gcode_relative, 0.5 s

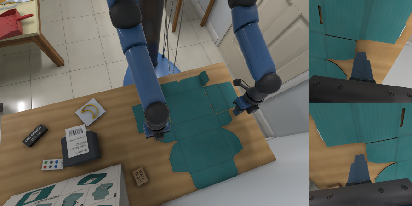R 630 -193 36, 17 0 -99, 0 100 0, 0. L 634 207 36, 16 0 -99, 1 100 0, 0. Base. Camera 712 -263 699, -32 15 -93, 29 95 6

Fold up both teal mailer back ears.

T1 G91 G1 X3.7 Y2.9 Z-19.4 A0.0 B0.0 C0.0 S0.1
T2 G91 G1 X3.1 Y-2.7 Z-19.4
